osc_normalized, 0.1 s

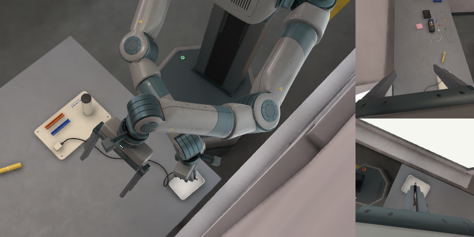R 607 232 81, -3 19 -98, 99 13 -1, 7. L 849 69 429, 43 -12 -90, -9 -99 9, 128. Camera 1103 313 1636, -38 -14 -92, -58 81 11

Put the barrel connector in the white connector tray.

[0.000, 0.000, 0.000, 0.000, 0.000, 0.000, 1.00, 0.000, 0.000, 0.000, 0.000, 0.000, 0.000, -1.00]
